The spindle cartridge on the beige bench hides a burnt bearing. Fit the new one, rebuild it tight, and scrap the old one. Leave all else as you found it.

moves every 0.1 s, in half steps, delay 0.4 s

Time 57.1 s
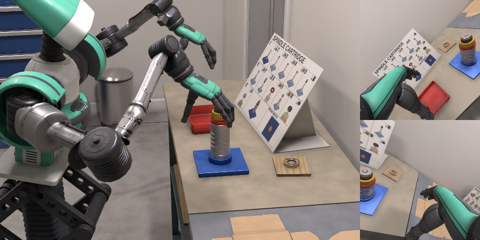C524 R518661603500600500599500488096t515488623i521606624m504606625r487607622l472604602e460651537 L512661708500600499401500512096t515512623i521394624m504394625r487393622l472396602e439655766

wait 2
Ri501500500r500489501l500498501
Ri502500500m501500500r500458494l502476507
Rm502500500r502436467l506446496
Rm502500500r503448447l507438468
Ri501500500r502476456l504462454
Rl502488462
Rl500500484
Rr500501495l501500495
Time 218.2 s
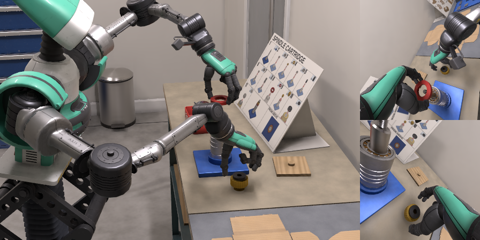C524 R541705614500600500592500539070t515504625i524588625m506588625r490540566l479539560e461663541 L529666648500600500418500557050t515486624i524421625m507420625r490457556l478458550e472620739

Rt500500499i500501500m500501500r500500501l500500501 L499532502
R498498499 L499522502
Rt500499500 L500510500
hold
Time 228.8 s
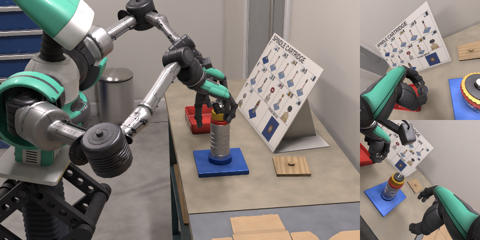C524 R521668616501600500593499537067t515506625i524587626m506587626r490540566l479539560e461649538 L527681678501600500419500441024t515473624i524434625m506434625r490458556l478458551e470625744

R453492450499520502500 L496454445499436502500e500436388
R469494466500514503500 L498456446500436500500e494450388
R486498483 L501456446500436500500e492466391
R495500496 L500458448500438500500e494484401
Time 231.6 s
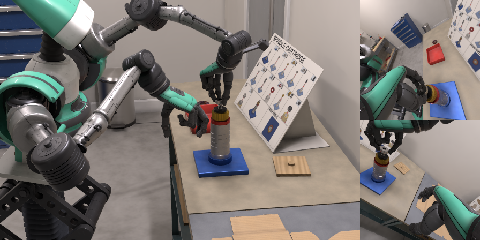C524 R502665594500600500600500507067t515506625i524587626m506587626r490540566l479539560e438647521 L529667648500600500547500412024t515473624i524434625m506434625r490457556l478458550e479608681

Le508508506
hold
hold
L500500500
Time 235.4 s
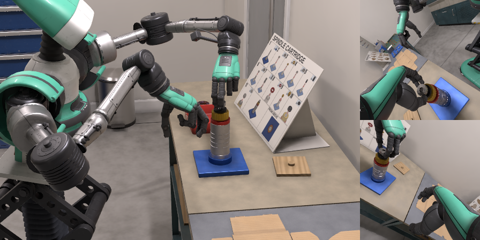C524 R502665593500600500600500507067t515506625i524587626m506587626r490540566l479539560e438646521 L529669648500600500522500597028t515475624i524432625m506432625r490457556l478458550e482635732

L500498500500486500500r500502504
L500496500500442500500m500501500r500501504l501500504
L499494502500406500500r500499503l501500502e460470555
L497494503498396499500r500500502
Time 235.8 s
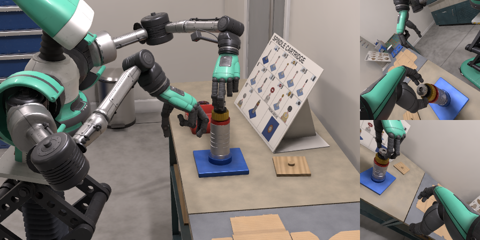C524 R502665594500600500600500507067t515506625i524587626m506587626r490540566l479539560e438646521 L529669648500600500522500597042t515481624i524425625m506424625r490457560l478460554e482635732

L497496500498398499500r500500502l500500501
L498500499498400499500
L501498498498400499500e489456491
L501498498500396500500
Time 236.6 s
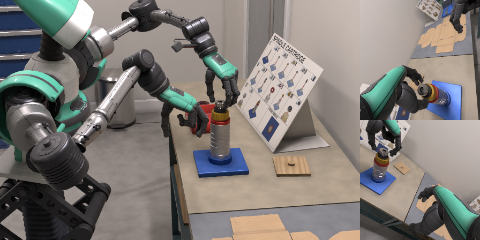C524 R502665594500600500600500507067t515506625i524587626m506587626r490540566l479539560e438646521 L529668648499600500421500561042t515482624i524425625m506425625r490459566l478461560e473624741

L500498500503384500500e524474393
L498500499502384501500e515476388
L498498499502386501500e500468388
L500496500502386501500e499482395
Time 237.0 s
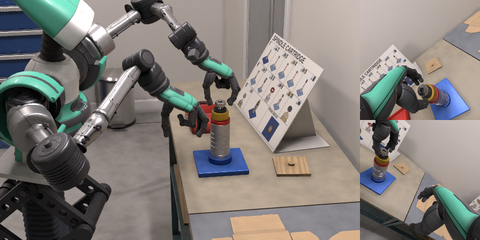C524 R502665594500600500600500507067t515506625i524587626m506587626r490540566l479539560e438646521 L529668648499600499402499482042t515482624i524425625m506425625r490459566l478461560e477614726

L500496500500386500500
L498498499500386500500e509522424
L499502502500386503500e493506418
L500498500499418502500e486494436
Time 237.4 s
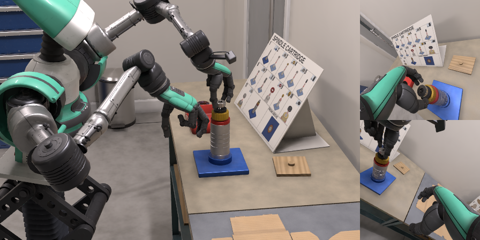C524 R502665593500600500600500507067t515506625i524587626m506587626r490540566l479539560e439647521 L529669648500600499450499414042t515482624i524425625m506425625r490459566l478461560e480608704

L500494497498464499500
hold
hold
hold
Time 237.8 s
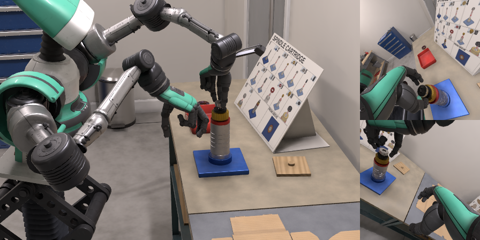C524 R502665594500600500600500507067t515506625i524587626m506587626r490540566l479539560e438647521 L529669648500600500534500406042t515482624i524425625m506425625r490459566l478461560e481610685

hold
Lt500496500i500504500m500504500
Lt500491500i500509500m500509500
Lt500488500i500512500m500512500
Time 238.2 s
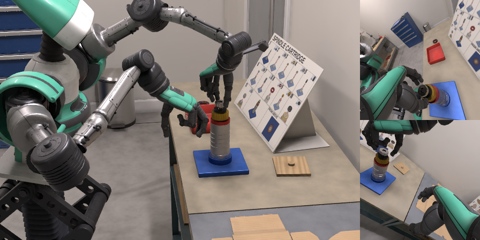C524 R502665594500600500600500507067t515506625i524587626m506587626r490540566l479539560e438646521 L529668648500600500548500412042t515482624i524425625m506425625r490459566l478461560e480609682

Lt500489500i500511500m500511500
Lt500499500i500501500m500501500
Lt501492498i499503499m500503498r500500499l501500499
Lt502484495i498506497m500507496r500500497l501500497
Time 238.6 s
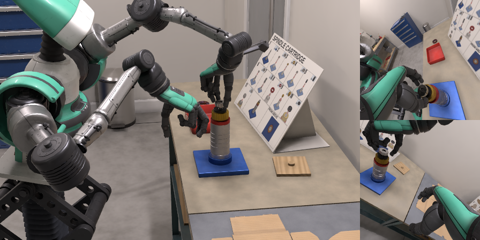C524 R502665593500600500600500507067t515506625i524587626m506587626r490540566l479539560e438646521 L529668648500600500548500412035t515479624i524428625m506429626r490459566l478461560e480609682

Lt502479494i498510497m499510496
L500500500500510500500t502481494r500500497
L500500503500552500500t502480494i498511497m499511496r500500497l501500497
L500500503501592498500e476454532
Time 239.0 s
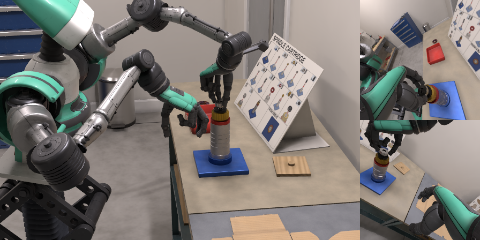C524 R502665594500600500600500507067t515506625i524587626m506587626r490540566l479539560e438646521 L529668648500600500548500412026t515474625i524434626m506433626r490459566l479461559e480609682

L499500502503610500500r500500497
L499500502503612500500r500500497l500500498e485470574
L500500503501612498500
L502500501500614500500
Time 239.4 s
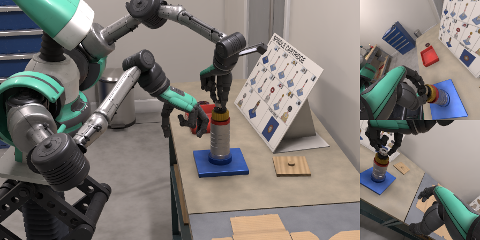C524 R502665593500600500600500507067t515506625i524587626m506587626r490540566l479539560e438646521 L529668648500600499523499403024t515473624i523435625m505434625r490460562l479461556e479607684

L500500503500614500500t500480494i499510497r500499498l500499498e479494600
L500502503500612500500
L502502501501612498500e483524608
L502502501500612500500t499479494r499499499l500499499
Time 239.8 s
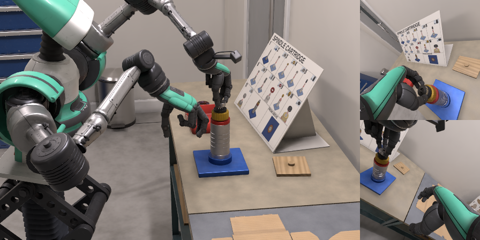C524 R502665593500600500600500507067t515506625i524587626m506587626r490540566l479539560e438646521 L529668648500600500442500419024t516473624i523435625m505435625r490460559l479461553e475599698

L500502503500610500500e489552598
L500502503500608500500
L502502501499602502500r500498499l500499500
L502504501499596502500e515580544
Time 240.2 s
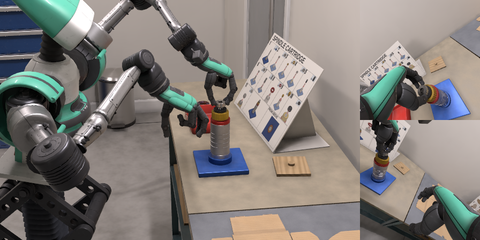C524 R502665594500600500600500507067t515506625i524587626m506587626r490540566l479539560e438647521 L529668648500600501400500491023t516473624i524435625m505435625r490459557l479460552e471601721

L502504501499596502500e532598524
L503504503499600502500t499480494m501510496e544608503
L503504503499604502500
L503504503500610503500
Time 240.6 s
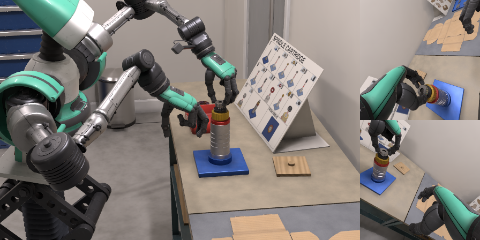C524 R502665594500600500600500507067t515506625i524587626m506587626r490540566l479539560e438646521 L529668648500600501424499565023t515473624i524434625m505435625r490457556l478458551e469613738

L502504501500592503500
L502504501497548503500
hold
hold
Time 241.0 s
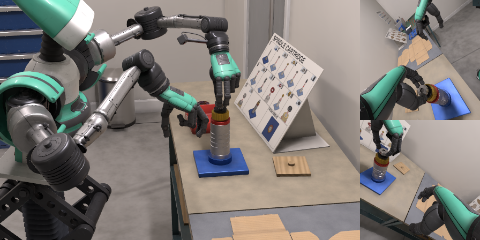C524 R502665594500600500600500507067t515506625i524587626m506587626r490540566l479539560e438647521 L529668648501600501490499599024t515473624i524434625m506434625r490457556l478458551e477632739

hold
Lt499489497i499506499m500506498
L502502501502500501500t500499500i500501500m500501500
Lt500501500i500499500m500499500
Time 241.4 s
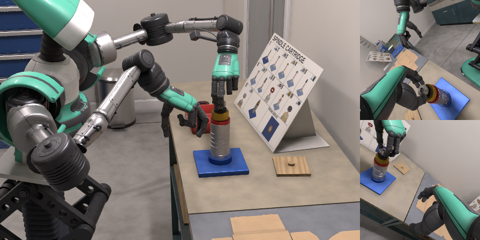C524 R502665594500600500600500507067t515506625i524587626m506587626r490540566l479539560e439647521 L529668648501600499522501598024t515473624i524434625m507434625r490457556l478458551e482636732

Lt500502500i500499500m500499500
Lt500502500i500498500m500498500
Lt500502500i500498500m500498500
Lt500507500i499492500m500492500r500501502l500501501
Li499491500r500502506l501502505
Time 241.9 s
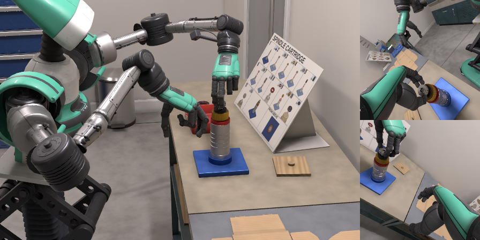C524 R502665593500600500600500507067t515506625i524587626m506587626r490540566l479539560e439647521 L529668648501600500522500598027t515474625i525433626m507433626r490457556l478458551e482636732

Li499495500r500502504l500501503
Lm500499500r500503504l501501505
Lr500502504l501501504
Ll501501504
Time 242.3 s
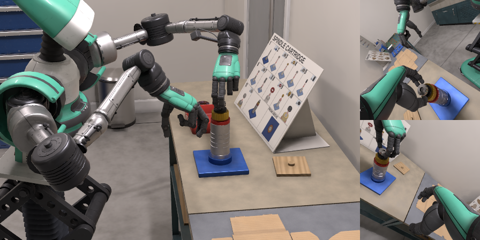C524 R502665594500600500600500507067t515506625i524587626m506587626r490540566l479539560e439647521 L529669648500600500521500598037t515479624i524427626m507427626r490457557l478459552e483636732

L498500499500478500500
L500500500500434500500r500500502e470478542
L500500503500402500500l500500501
L496496502498396499500r500499501
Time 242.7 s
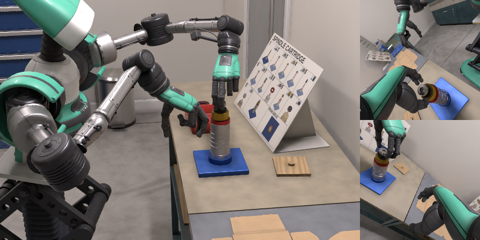C524 R502665594500600500600500507067t515506625i524587626m506587626r490540566l479539560e439647521 L529669648500600500521500598043t515482624i524424626m507425626r490461563l479461558e483636732

L496500499498400499500r500499501
L501498498498400499500e481460507
L501500498498400499500
L500498500500396500500e505452465
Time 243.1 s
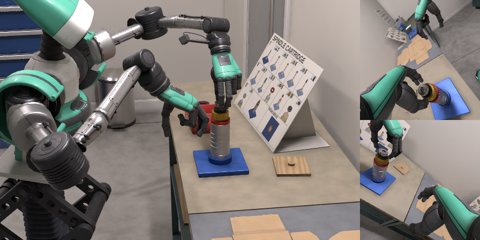C524 R502665594500600500600500507067t515506625i524587626m506587626r490540566l479539560e438646521 L529669648500600501470499595043t515482624i524424626m507425626r490461565l479461559e477632739

L500496500500390500500
L500498500501386498500e524448421
L500498500501384498500
L501496498501386498500e525462398
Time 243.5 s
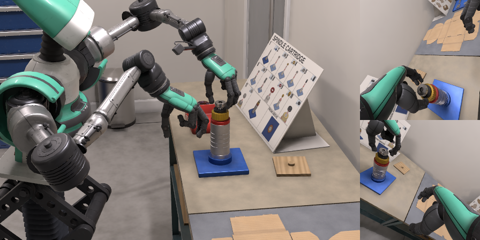C524 R502666593500600500600500507067t515506625i524587626m506587626r490540566l479539560e438647521 L529669648499600500413499549043t515482624i524424626m507425626r490460566l479461560e473625740

L500498500503386500500
L498498499502386501500e511470387
L498500499502386501500e494458383
L498496499502386501500e490472390
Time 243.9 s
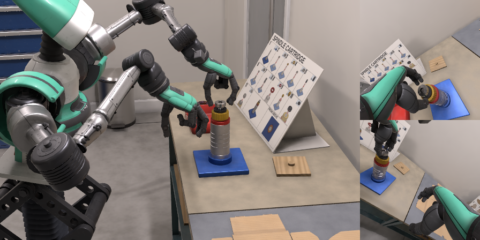C524 R502665594500600500600500507067t515506625i524587626m506587626r490540566l479539560e438646521 L529669648500600498406499467043t515482624i524424626m507425626r490460566l479461560e478615725

L498494499500386500500
L500498500499386502500e511526428
L500500503500390503500e496512427
L500498500500426500500e491500445
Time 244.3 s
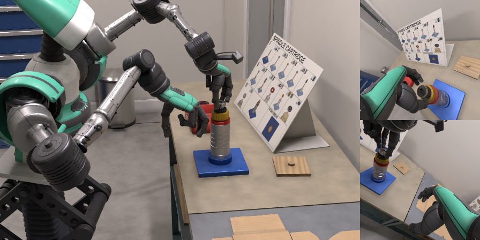C524 R502665594500600500600500507067t515506625i524587626m506587626r490540566l479539560e439646521 L529669648500600499463500407043t515482624i524424626m507425626r490460566l479461560e481607702

L500496497498472499500
L497498500
hold
Lt500498500i500503500m500503500
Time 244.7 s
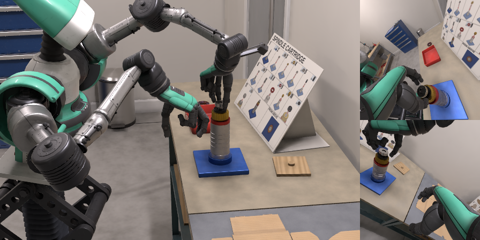C524 R502665594500600500600500507067t515506625i524587626m506587626r490540566l479539560e438646521 L529669648500600501543500410043t515482624i524424626m507425626r490460566l479461560e481609685

L500500500500500500500t500492500i500508500m500508500
Lt500488500i500513500m500513500
Lt500488500i500513500m500512500
Lt500497500i500507499m500503499
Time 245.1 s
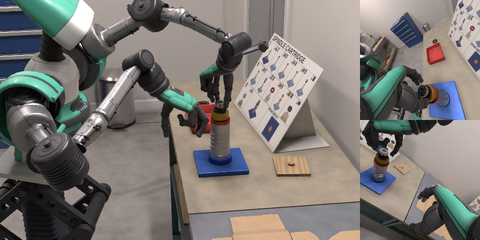C524 R502665594500600500600500507067t515506625i524587626m506587626r490540566l479539560e438646521 L529669648500600500548500412043t515482624i524424626m507425626r490460566l479461560e480609682

Lt500494498i499503498m499504497
Lt501486495i499506497m499507496r500500497l500500498
Lt501482495i499507498m499509497l501500497
L500498500500504500500t501485496m500508497r500500497
